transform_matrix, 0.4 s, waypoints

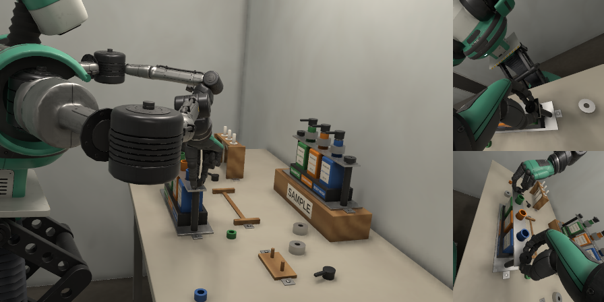R 401 -143 937, 0 0 -100, 67 74 0, 24, tips 16 27 125, 24 66 125, 6 66 126, -10 43 56, -22 42 51. L 463 125 937, -1 0 -100, 100 9 -1, 24, tips 17 -27 125, 24 -65 125, 6 -66 125, -10 -42 56, -22 -42 51. Base. Camera -45 -1045 1293, 48 83 -27, 87 -49 6
right matrix: -0.739 0.673 0.005 0.401 0.673 0.739 0.001 -0.143 -0.003 0.004 -1.000 0.937; gripper: 0.024; thumb: 0.016 0.027 0.125; index: 0.024 0.066 0.125; middle: 0.006 0.066 0.126; ring: -0.010 0.043 0.056; little: -0.022 0.042 0.051
left matrix: -0.091 0.996 -0.007 0.463 0.996 0.091 0.002 0.125 0.003 -0.007 -1.000 0.937; gripper: 0.024; thumb: 0.017 -0.027 0.125; index: 0.024 -0.065 0.125; middle: 0.006 -0.066 0.125; ring: -0.010 -0.042 0.056; little: -0.022 -0.042 0.051
base: 0.000 0.000 0.000

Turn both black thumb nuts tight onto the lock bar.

right matrix: -0.927 0.376 0.007 0.400 0.376 0.927 -0.007 -0.143 -0.009 -0.004 -1.000 0.937; gripper: 0.035; thumb: 0.016 0.020 0.125; index: 0.024 0.073 0.125; middle: 0.006 0.074 0.125; ring: -0.010 0.042 0.058; little: -0.022 0.041 0.052
left matrix: -0.474 0.881 -0.003 0.462 0.881 0.474 0.008 0.125 0.009 0.001 -1.000 0.938; gripper: 0.034; thumb: 0.016 -0.020 0.124; index: 0.024 -0.072 0.125; middle: 0.006 -0.073 0.125; ring: -0.010 -0.041 0.058; little: -0.022 -0.041 0.052
